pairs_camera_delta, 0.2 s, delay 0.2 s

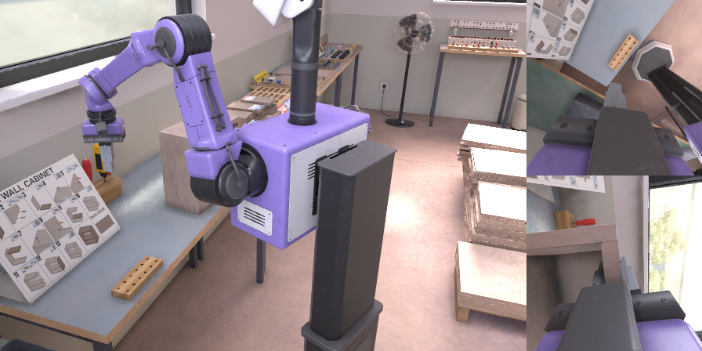R -255 -147 1670, -100 -2 5, -1 -87 -49, 24. L -402 -25 1217, -1 91 42, 99 -4 10, 0. Base. Camera 1663, 1 -91 -42

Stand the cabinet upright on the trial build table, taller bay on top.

R: position x=+9 y=-8 z=+19 rotation rx=-3.1 ry=-0.9 rz=+0.1 grip=-24 | L: position x=-1 y=+1 z=-3 rotation rx=+0.2 ry=+0.0 rz=+0.0 | base forward=+0 left=+0 turn_left=+0.1
